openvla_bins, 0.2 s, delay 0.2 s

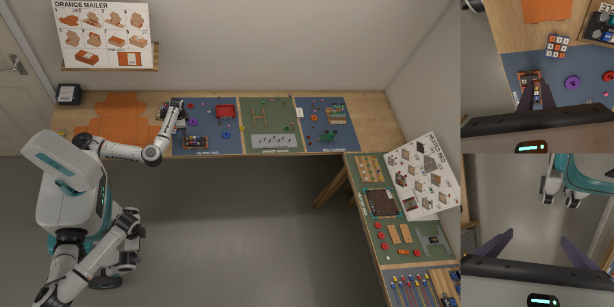R -373 365 1294, -10 50 86, -10 -86 50, 128. L -259 -119 1811, 4 49 87, -13 -86 49, 17. Base. Camera 2394, 10 -51 -86

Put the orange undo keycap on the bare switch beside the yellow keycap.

128 128 128 128 128 128 255 128 130 132 128 128 128 0 128 128 128
